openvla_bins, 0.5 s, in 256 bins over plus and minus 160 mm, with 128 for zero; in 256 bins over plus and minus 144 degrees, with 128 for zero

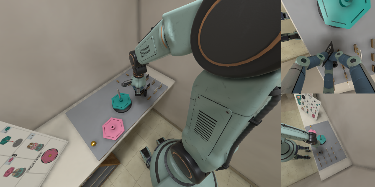R -17 -16 624, -4 56 83, 0 -83 56, 0, tips 0 -8 147, 7 5 146, -6 5 146. Base. Camera 1498, 0 -59 -81

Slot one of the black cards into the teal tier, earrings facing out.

44 135 69 126 147 154 0 128 128 128 128 128 128 128 128 128 128 128 128
